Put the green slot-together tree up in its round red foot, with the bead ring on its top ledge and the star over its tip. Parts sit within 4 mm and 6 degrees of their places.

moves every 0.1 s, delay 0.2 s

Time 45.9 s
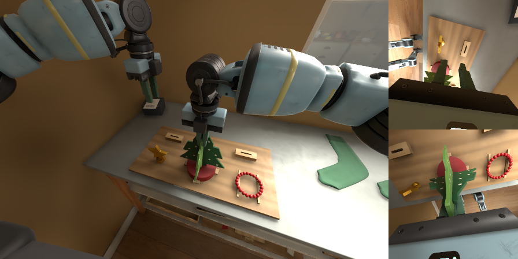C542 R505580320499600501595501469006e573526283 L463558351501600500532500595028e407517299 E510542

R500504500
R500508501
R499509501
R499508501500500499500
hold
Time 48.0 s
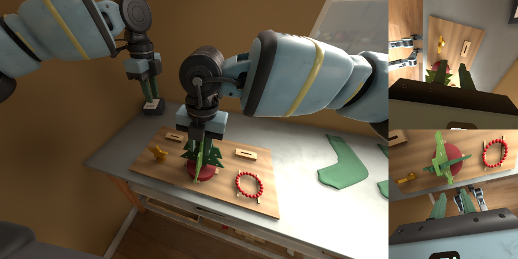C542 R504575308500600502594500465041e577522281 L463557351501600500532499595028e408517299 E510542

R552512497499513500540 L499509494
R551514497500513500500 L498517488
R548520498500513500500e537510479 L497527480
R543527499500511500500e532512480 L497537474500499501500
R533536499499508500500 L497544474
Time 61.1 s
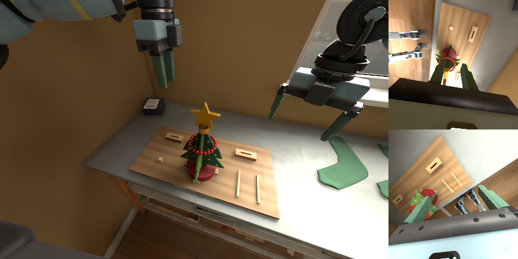C542 R563556313500600501573501431110e615518257 L480538336500600501531499595036e418505297 E510542

done
